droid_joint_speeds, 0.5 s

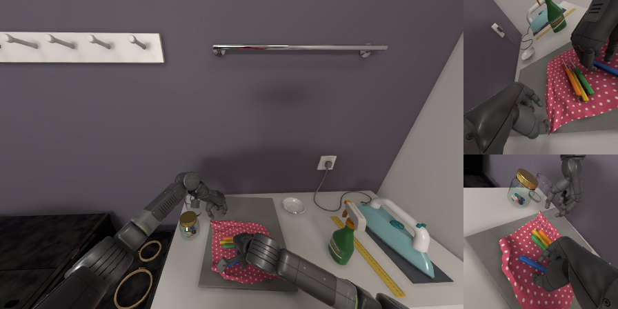R joints 43 24 -63 113 21 -84 49, 424 -14 240, 0 0 -100, 94 35 0, 14, tips 15 26 124, 15 67 125, 6 44 74, -10 41 66, -21 39 59. L joints 59 19 -45 64 73 -75 -44, 582 87 280, 0 0 -100, -32 95 0, 18, tips 15 -24 124, 15 -70 125, 6 -44 74, -10 -40 66, -22 -39 60. Torso joints 327. Base. Camera 95 4 822, 89 4 -45, 4 -100 0

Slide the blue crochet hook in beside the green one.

[0.00, 0.00, 0.00, 0.00, 0.00, 0.00, 0.00, 0.94, 0.000, 0.012, 0.000, 0.000, -0.011, 0.000, 0.000, 0.000, 0.000, 0.000, 0.000, 0.000, 0.000, 0.000, 0.000, 0.00, 0.00, 0.00, 0.00, 0.00, 0.00, 0.00, 0.81, 0.000, 0.000, 0.000, 0.000, 0.000, 0.000, 0.000, 0.000, 0.000, 0.000, 0.000, 0.000, 0.000, 0.000, 0.000, 0.000, 0.000, 0.000, 0.000]
